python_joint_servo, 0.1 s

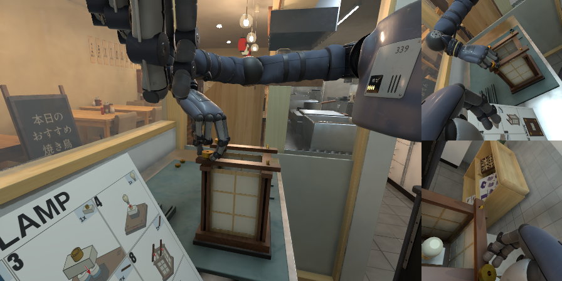R joints 83 5 -82 59 118 -91 -88, 508 58 239, 0 1 -100, -79 62 1, 30, tips 15 24 125, 24 69 125, 6 69 126, -10 41 66, -21 39 59. L joints 87 60 -63 72 118 -102 -69, 521 370 384, 0 0 -100, 0 100 0, 20, tips 15 -29 124, 24 -65 125, 6 -64 125, -10 -40 66, -21 -39 60. Torso joints 764. Base. Camera 482 520 380, 4 -97 -24, -100 -5 2
right.servo_j([1.442, 0.084, -1.437, 1.022, 2.052, -1.583, -1.538])
right.gripper.move(0.030)
right.move_thumb(0.015, 0.024, 0.125)
right.move_index(0.024, 0.069, 0.125)
right.move_middle(0.006, 0.069, 0.126)
right.move_ring(-0.010, 0.041, 0.066)
right.move_little(-0.021, 0.039, 0.059)
left.servo_j([1.515, 1.053, -1.101, 1.262, 2.060, -1.784, -1.203])
left.gripper.move(0.020)
left.move_thumb(0.015, -0.029, 0.124)
left.move_index(0.024, -0.065, 0.125)
left.move_middle(0.006, -0.064, 0.125)
left.move_ring(-0.010, -0.040, 0.066)
left.move_little(-0.021, -0.039, 0.060)
torso.move(0.764)
base.move(0.000, 0.000, 0.000)

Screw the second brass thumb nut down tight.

right.servo_j([1.506, -0.103, -1.548, 0.755, 2.086, -1.839, -1.992])
right.move_middle(0.006, 0.068, 0.126)
right.move_ring(-0.010, 0.041, 0.065)
right.move_little(-0.022, 0.039, 0.059)
left.servo_j([1.514, 1.055, -1.100, 1.263, 2.061, -1.784, -1.203])
left.move_thumb(0.015, -0.029, 0.125)
left.move_index(0.023, -0.064, 0.126)
left.move_ring(-0.010, -0.040, 0.065)
left.move_little(-0.021, -0.039, 0.059)
